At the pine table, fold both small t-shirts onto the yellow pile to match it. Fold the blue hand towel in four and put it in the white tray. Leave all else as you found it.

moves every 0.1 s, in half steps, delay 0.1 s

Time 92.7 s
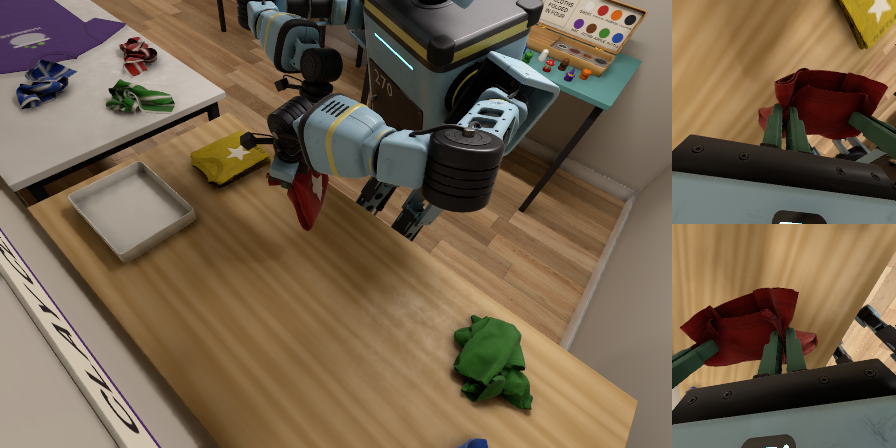C551 R488651429483597482514520597008e455597505 L484652399490597523520480596007e549579342

R475502517500474500500 L504500518500474500500e496482509
R475500517500474500500 L504500518500474500500
R475500517500476500500 L502500518500476500500
R475502517500476500500 L502502518500476498500
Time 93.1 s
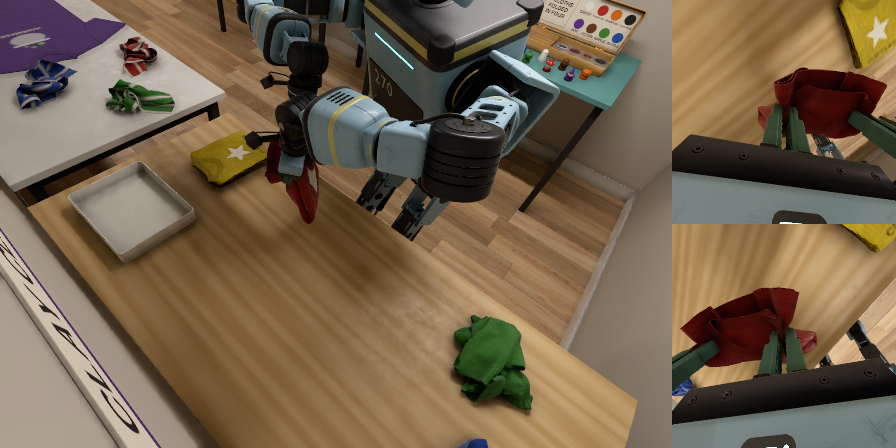C551 R483651433486597479496521598008e454597514 L485651403486597520501480598007e548576343

R475500515500474500500 L502500518500474500500
R475500515500474500500 L502500518500474500500
R474500513500474500500 L504500520500474500500
R474500513500474500500 L502500522500474500500
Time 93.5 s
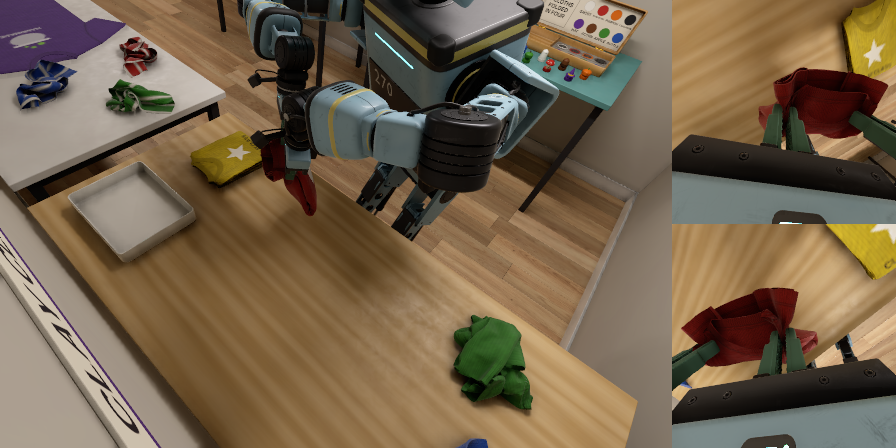C551 R478651436491597476477521595008e453598521 L485652407482597517483480596007e546574346

R476500513500474500500 L502500522500474500500e486478519
R476502513502474500500 L502500522500474498500e484480520
R478500513500476500500 L500500520500476498500e485484517
R485498507500486500500 L501500514500486500500e490490512
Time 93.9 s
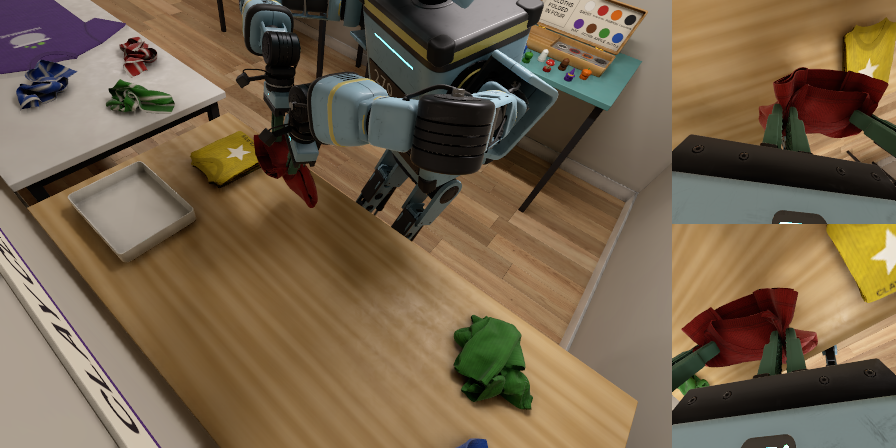C551 R472652439495597476459520589008e453599527 L485652411480597514465480591007e543570350

Le498498502
L502502500
R502500498500498500500
hold
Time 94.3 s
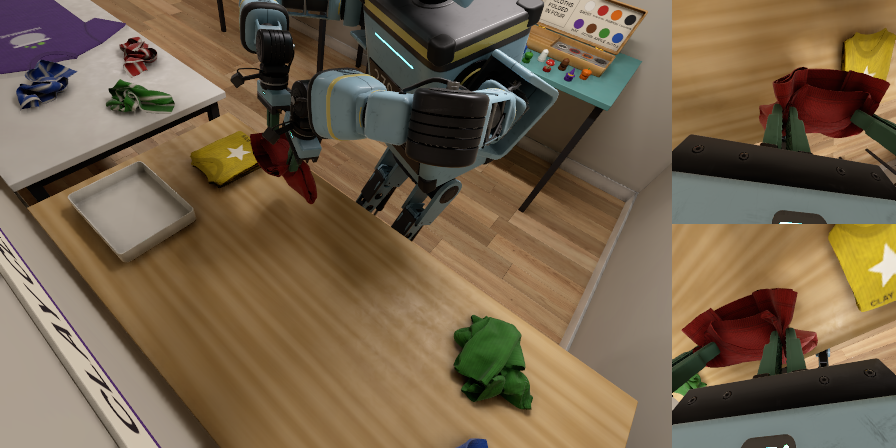C551 R471651440496597475456520587008e453599528 L485652412479597513461480590007e542570350

hold
L500498500500498500500
hold
hold
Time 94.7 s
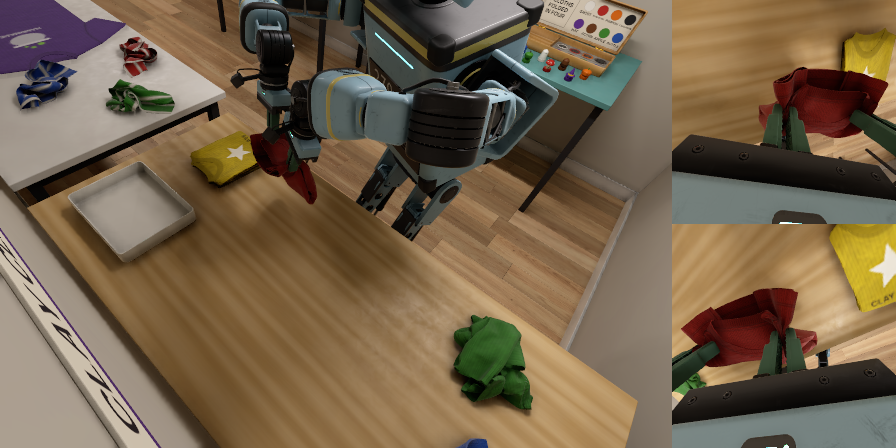C551 R471651440497597475455521587008e453599528 L485652413479597513460480590007e542570350

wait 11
B500499500
B501496502
B502492504
B503488506
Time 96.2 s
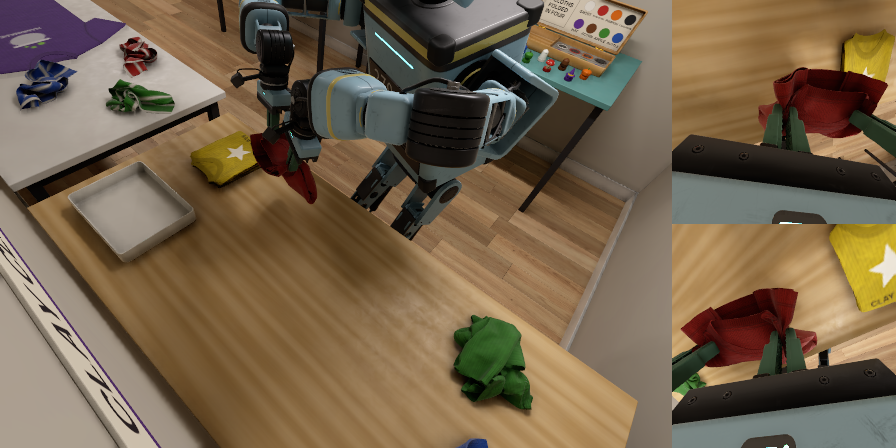C551 R471651440497597475455520587008e452599528 L485652413478597513460479589007e542570351

B504484508
B505480511
B506476513
B507473514
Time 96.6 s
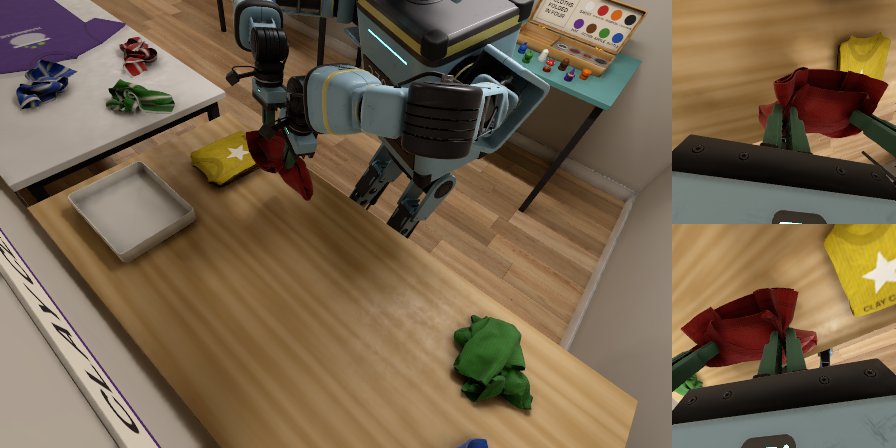C551 R467651443497597475453520586008e445599531 L482652416478597512458479588007e540570357

B508471515
B508469516
B509466518
B509464519
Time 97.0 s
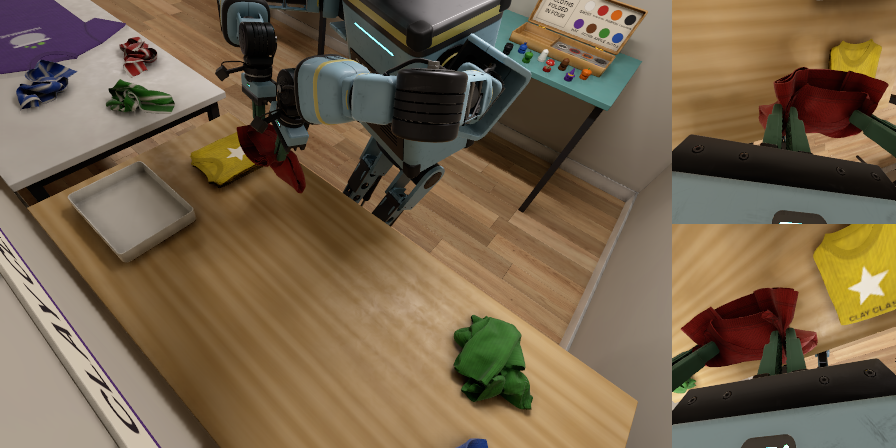C551 R459651449499597475449521583008e433599535 L476652422478597511454479586007e537570366

B509463520
B510462520
B510462520
B510462520
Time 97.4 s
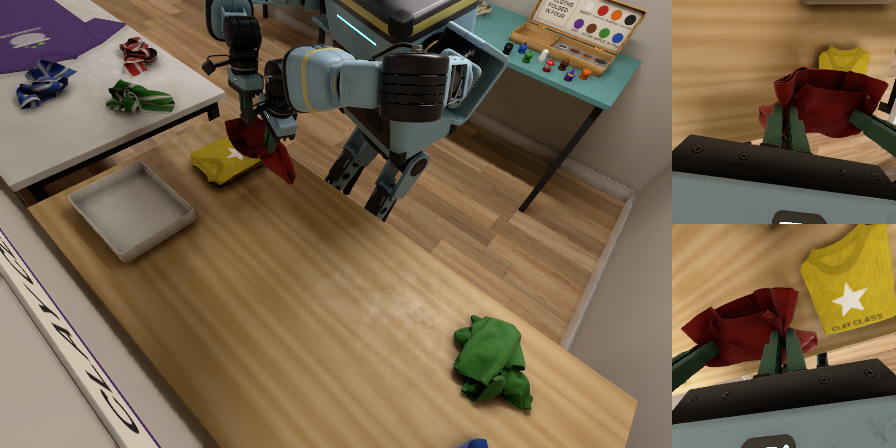C551 R450651455500597475444521580008e418599540 L468652430477597510449479583007e532570377

B510462520
B510463519
B509464518
B509466517
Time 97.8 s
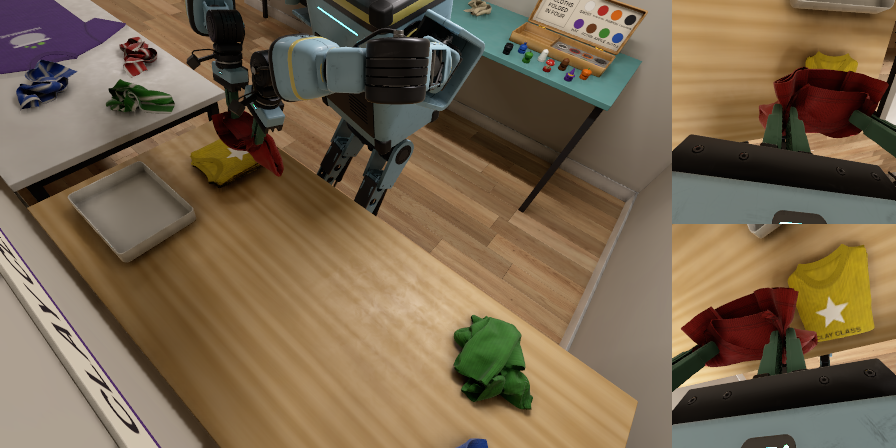C551 R440651460502597475439521577008e404599543 L459652436477597508444480580007e527570387

B508469517
B507472515
B506474514
B506477512
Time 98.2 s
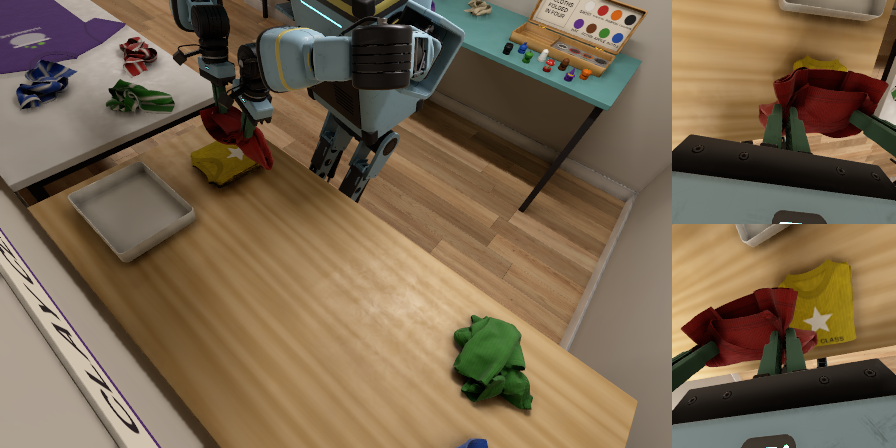C551 R432651464503597475436521574008e392599546 L452652441476597507440480577007e523570395

B505481510
B504485508
B503489506
B502493504
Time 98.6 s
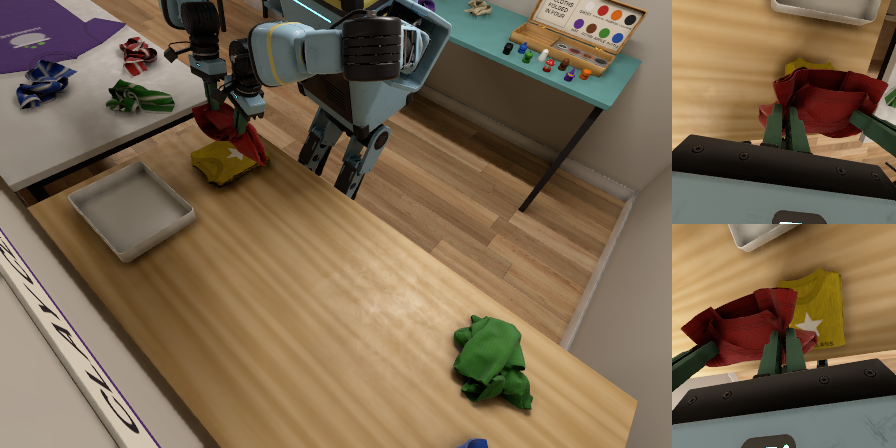C551 R427651467504597475433521572008e386599546 L448652444476597506438480576007e520570400

hold
B500499500
B500499500
B500498501
